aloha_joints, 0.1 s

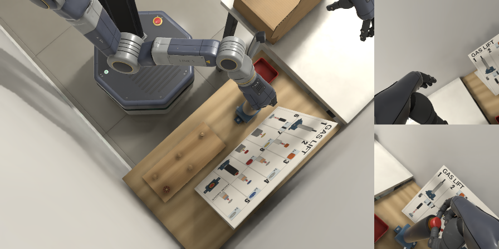R joints -17 34 -17 74 -9 -72 29, 576 16 225, 3 0 -100, 100 9 3, 9, tips 18 30 107, 18 63 108, 6 45 62, -10 42 56, -22 42 51. L joints 3 54 12 81 -2 -98 -14, 618 274 406, 0 0 -100, -100 0 0, 96, tips 15 12 123, 21 -106 124, 4 -106 125, -13 -107 122, -28 -104 102. Torso joints 686. Camera 613 -333 1351, -12 13 -98, 73 68 0
[0.051, 0.939, 0.205, 1.417, -0.030, -1.710, -0.242, 1.00, 0.015, 0.012, 0.123, 0.021, -0.106, 0.124, 0.004, -0.106, 0.125, -0.013, -0.107, 0.122, -0.028, -0.104, 0.102, -0.297, 0.587, -0.303, 1.297, -0.155, -1.265, 0.511, 0.10, 0.018, 0.030, 0.107, 0.018, 0.063, 0.108, 0.006, 0.045, 0.062, -0.010, 0.042, 0.056, -0.022, 0.042, 0.051, 0.686]

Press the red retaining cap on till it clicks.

[0.051, 0.941, 0.205, 1.413, -0.030, -1.708, -0.241, 1.00, 0.015, 0.012, 0.123, 0.021, -0.106, 0.124, 0.004, -0.106, 0.125, -0.013, -0.107, 0.122, -0.028, -0.104, 0.102, -0.296, 0.582, -0.303, 1.288, -0.156, -1.254, 0.512, 0.00, 0.019, 0.048, 0.097, 0.022, 0.044, 0.097, 0.006, 0.044, 0.063, -0.011, 0.042, 0.057, -0.022, 0.042, 0.050, 0.686]
